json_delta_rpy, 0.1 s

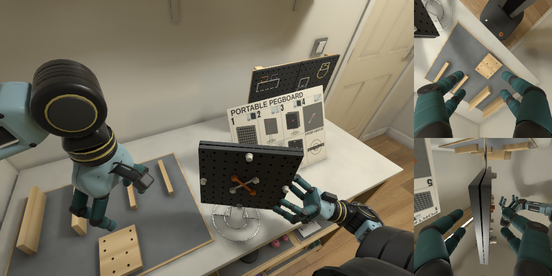R 307 -350 1018, 61 75 24, -78 63 2, 64, tips 19 -41 131, 19 40 131, -19 41 131, -19 -40 131. L 381 16 1144, 5 4 -100, -61 79 0, 63, tips 18 40 131, 19 -40 131, -19 -40 131, -19 40 131. Base. Head -27 41. Camera 127 -40 1476, 67 -34 -66, -45 -89 0

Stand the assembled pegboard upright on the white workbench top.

{"right": {"position": {"x": -5.4, "y": -7.9, "z": 1.0}}}
